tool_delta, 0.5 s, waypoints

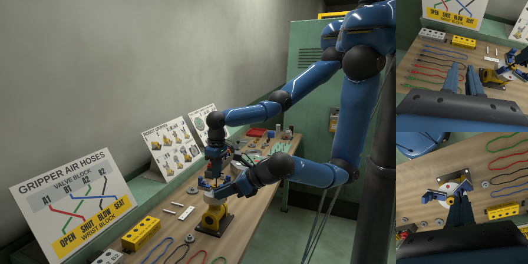R 62 475 977, 0 100 0, -56 0 -83, 4. L 62 443 774, -74 57 35, 43 0 90, 20. Base. Camera 1542, -1 29 96, 100 3 0

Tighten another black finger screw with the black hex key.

R500501501500500635496 L500500500 B500500500
